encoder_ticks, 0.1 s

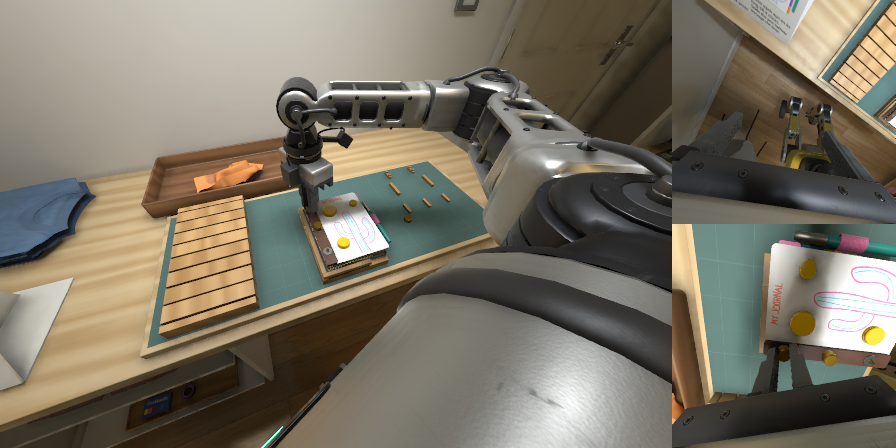R joints 83 59 -84 110 -93 91 142, 416 -253 82, 0 0 -100, -100 1 0, 16. L joints 157 56 -115 110 135 -108 54, 298 248 364, 0 0 -100, 0 -100 0, 110. Torso joints 349. Base. Head -41 48. Camera 99 -52 421, 51 -45 -74, -66 -75 0
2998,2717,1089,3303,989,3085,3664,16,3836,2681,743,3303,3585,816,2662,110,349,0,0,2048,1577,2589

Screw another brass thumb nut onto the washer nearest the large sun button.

2991,2717,1101,3308,986,3092,3927,0,3837,2681,743,3304,3585,815,2662,110,349,0,0,2048,1577,2589
